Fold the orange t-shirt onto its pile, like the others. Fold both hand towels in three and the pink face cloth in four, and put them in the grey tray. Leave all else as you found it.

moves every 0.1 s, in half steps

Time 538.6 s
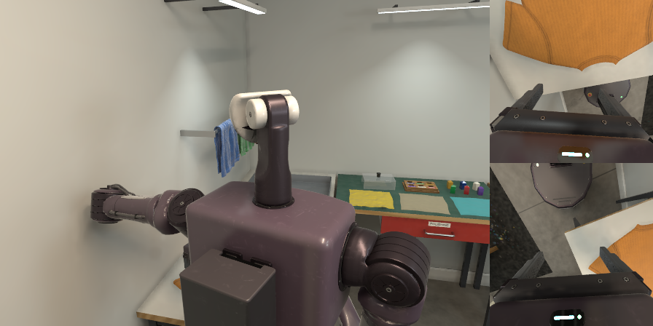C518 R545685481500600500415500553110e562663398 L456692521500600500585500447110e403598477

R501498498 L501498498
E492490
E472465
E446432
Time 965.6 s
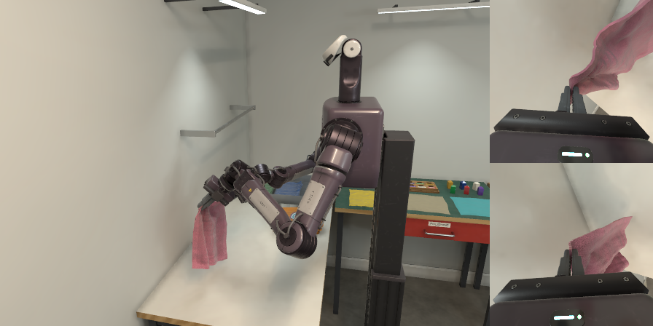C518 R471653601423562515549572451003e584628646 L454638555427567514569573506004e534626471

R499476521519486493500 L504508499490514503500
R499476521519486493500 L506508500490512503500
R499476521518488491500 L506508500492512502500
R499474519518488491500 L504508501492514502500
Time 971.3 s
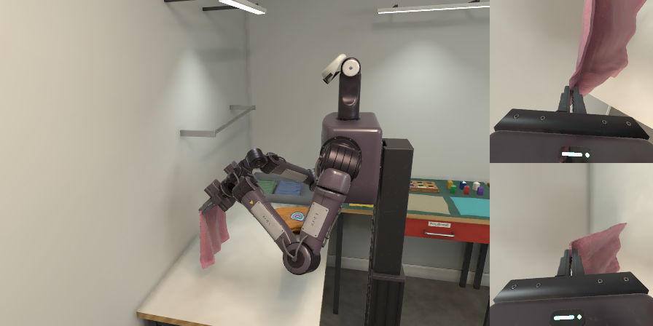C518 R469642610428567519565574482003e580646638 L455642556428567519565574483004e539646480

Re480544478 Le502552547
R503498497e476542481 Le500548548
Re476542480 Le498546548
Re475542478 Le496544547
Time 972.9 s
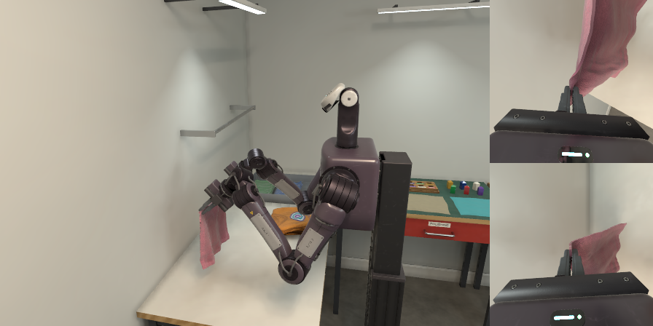C518 R469642610428567519565574482003e566669627 L455642556428567519565574483004e537672506

hold
hold
hold
hold
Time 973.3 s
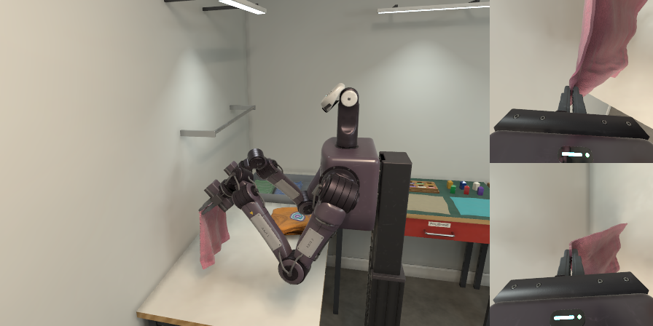C518 R469642610428567519565574482003e566669627 L455642556428567519565574483004e537672506

hold
hold
R502508499501500498500 L504508499498502499500
R504520499501500496500 L504520499497502497500
R508532500498498494500 L505534497498500494500
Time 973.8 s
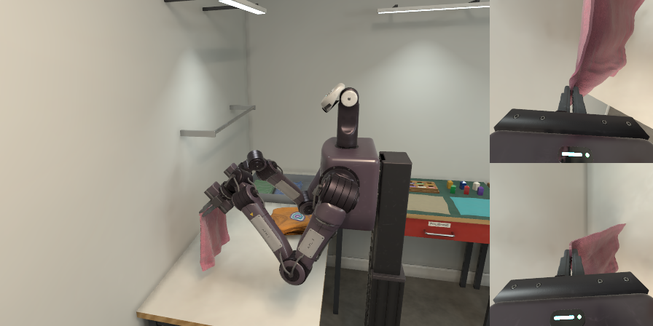C518 R469646610430569519566573482003e567669627 L455646556430569519566573482004e538672506

R510542499498498494500 L509542495498500492500
R514544498498500492500 L515544494498500492500
R518544497500500492500 L517544493498500492500
R520542497500500492500 L519542493497500490500
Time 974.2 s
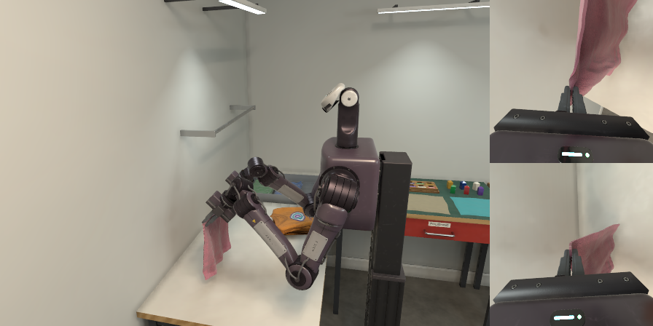C518 R472656609434573518570569482003e573672627 L458656554434573518570568481004e543674502

R522542496497500490500 L523542492497500490500
R525540493497500488500 L527540493497500490500
R531536492497500490500 L530536490495500491500
R535532491497500490500 L534532489495500491500
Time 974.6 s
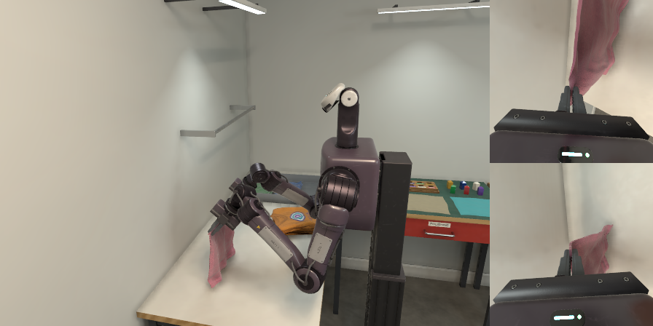C518 R478664608439578516575563481003e579674626 L463664552439578516575563480004e549676500

R537530490497500490500 L537530490497500490500
R539526490497500490500 L539526490497500490500
R541524491499500490500 L541524489497500490500
R543524489500500492500 L541524489497500490500
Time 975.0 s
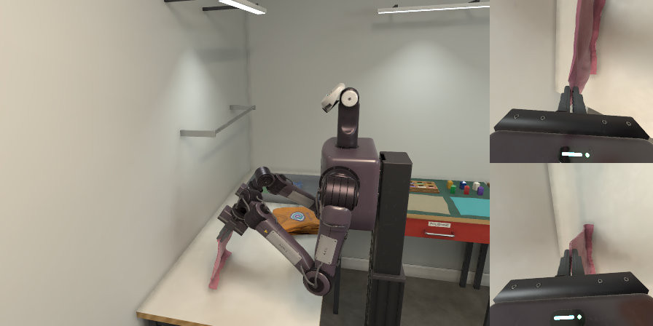C518 R486670606445582515579557480003e585676625 L472670550445582515579557479004e557678499

R541524489498500492500 L541526489498500492500
R541528491497500490500 L541526489498500492500
R541528489497500490500 L540526487497500490500
R539528490497502488500 L538528488497500488500
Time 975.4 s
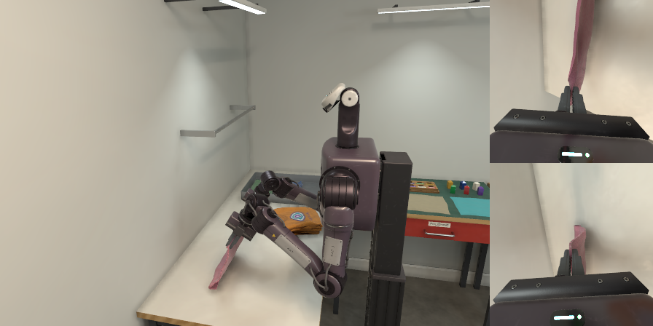C518 R495677604450586513583551479003e593677626 L480676548450586513583551478004e565679497

R539528490497502488500 L539528490497500488500
R539528490497500488500 L539530490497500488500
R539528490497500488500 L539528490497500488500
R539528490497500488500 L541528489497500488500
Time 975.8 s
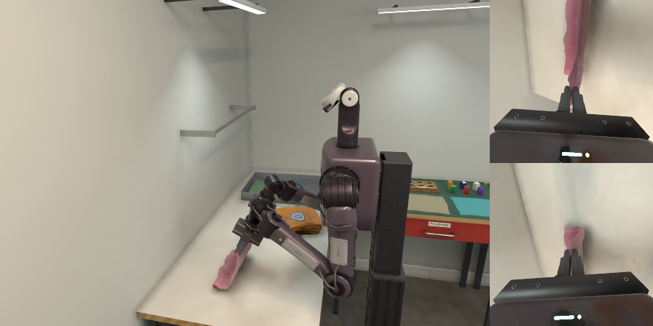C518 R503683601458590511587543477003e599677624 L489683546458590511587543477004e573679496

R539528490499500488500 L539528490497500488500
R541528489499500490500 L538528488497500488500
R539528490497500490500 L536528488497500490500
R531522492497500490500 L531522492496500493500
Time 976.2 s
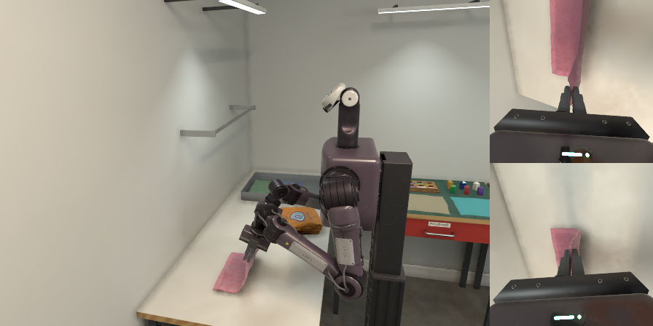C518 R511689599465593510590536476003e606677624 L497689544465593510590536476004e580678494

R521514494498500494500 L523516494497500495500
R512508497499500496500 L511508495499500496500
hold
L502498499
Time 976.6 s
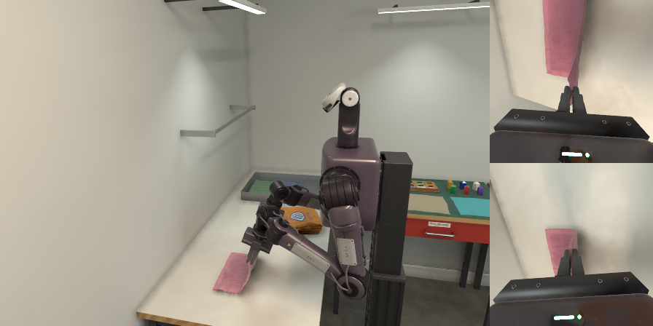C518 R513691599467594509591534476003e608677623 L499691543467594509591534475004e582678493

hold
hold
hold
hold
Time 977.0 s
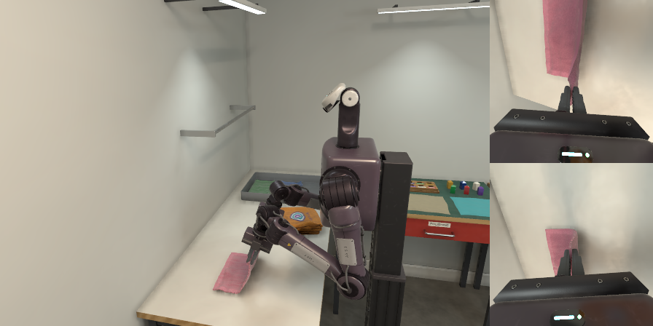C518 R513691599467594509591534476003e608677623 L499691543467594509591534475004e582678493

hold
hold
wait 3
R500508500499500498500 L500508500499498496500
R496516499498500494500 L496518501498498494500
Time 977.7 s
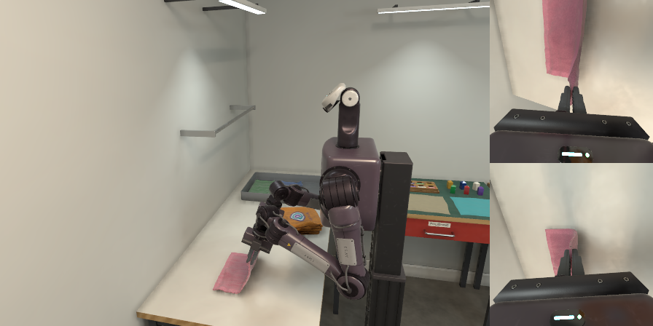C518 R513691599467594509591534476003e608677623 L499691543467594509591534475004e582678494

R486522502495500491500 L488524501497500490500
R478526504495500489500 L482526503496500486500
R475524507496502486500 L476522504496500486500
R471520508498500484500 L472518505496500486500
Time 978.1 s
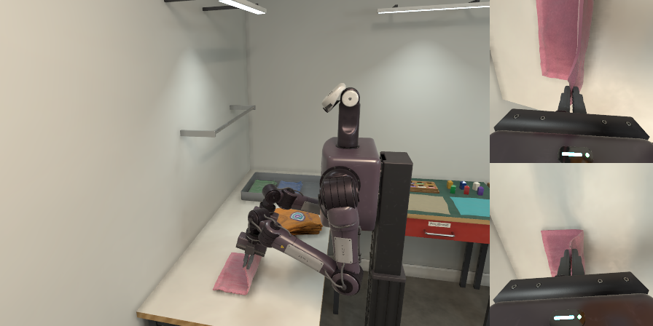C518 R509697599474596506593526475003e603678615 L495697544475597507593526475004e578679500

R471518508496500486500 L471518508496500486500
R473518507496500486500 L471518508496500486500
R473518507496500486500 L473518507496500486500
R471520508497500488500 L472520505497500488500
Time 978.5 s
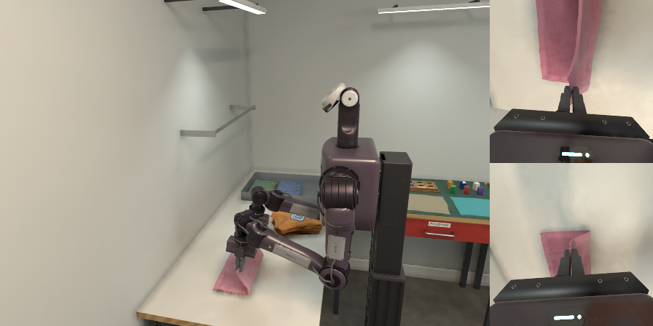C518 R502702601487599503596513474003e593679609 L487702546487599504596513475004e570678508

R470520506497500490500 L471522508497500488500
R473520507499500490500 L471522508497500488500
R475522507499500488500 L472520505497500490500
R475522507497500488500 L475522507497500490500
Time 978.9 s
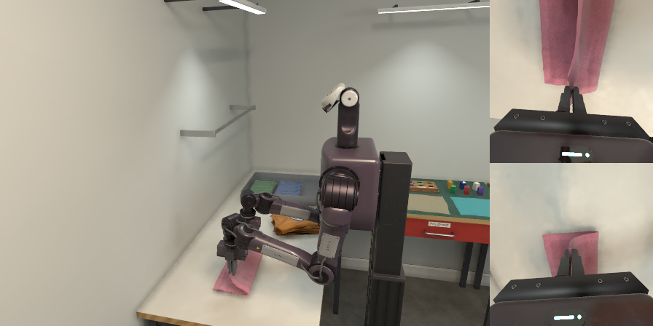C518 R495707603496600501597505474003e584678607 L480707548496600501597504474004e561677512

R475522507497500488500 L475524507497500488500
R477524506497500488500 L474524505495500489500
R477526506497500488500 L476524504495500489500
R476526504497500488500 L479526506497500488500
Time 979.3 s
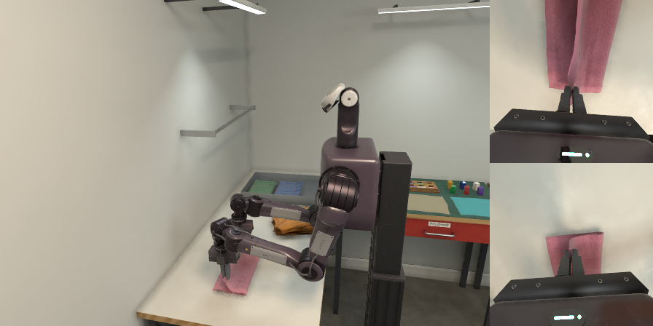C518 R489713605505600499597495474003e575676605 L474713549505600498597495474004e552675515

R479526506497500488500 L479528506497500488500
R481526505497500488500 L479526506497500488500
R485522504498500492500 L483520505497500490500
R489514505498500494500 L488514503498500494500
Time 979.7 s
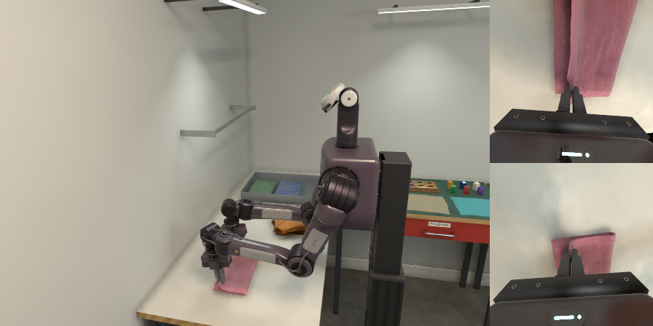C518 R484719606513599496596486475003e567673605 L469719550514599496596486475004e544672517

R496506501
L502500499
hold
hold
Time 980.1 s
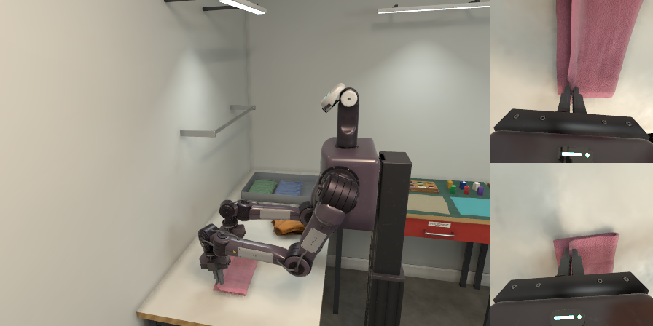C518 R483720606514599496596485475003e566672605 L469720551514599496596485475004e543672517

hold
hold
R502498501
R501498502
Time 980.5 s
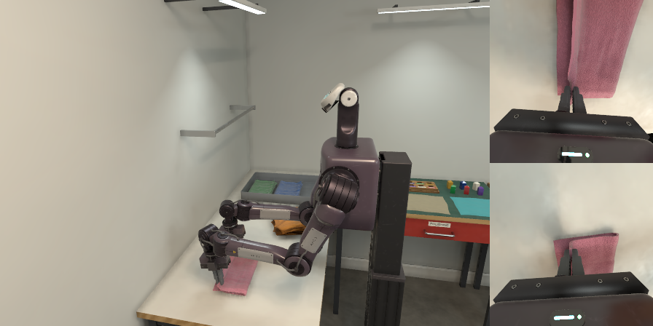C518 R483720606514599496596485475003e566672605 L469720551514599496596485475004e543672517

R502500501
hold
hold
hold
R501502504 L499504502499500498500
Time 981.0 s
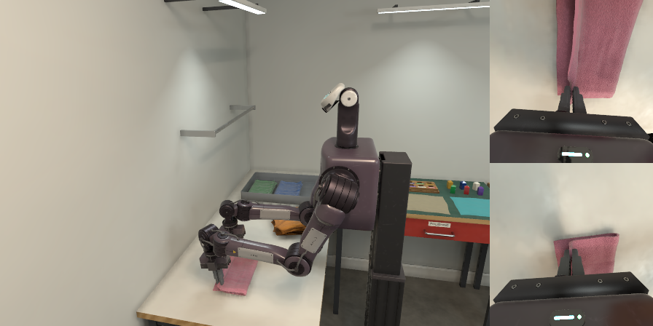C518 R483720606514599496596485475003e566672605 L469720551514599496596485475004e543672517

R502508506499500498510 L495510503501500498510
R501508504500500500505 L493508504502500499504
R499502502501500502511 L491504505501500502509
R499500502 L492500502501500504500
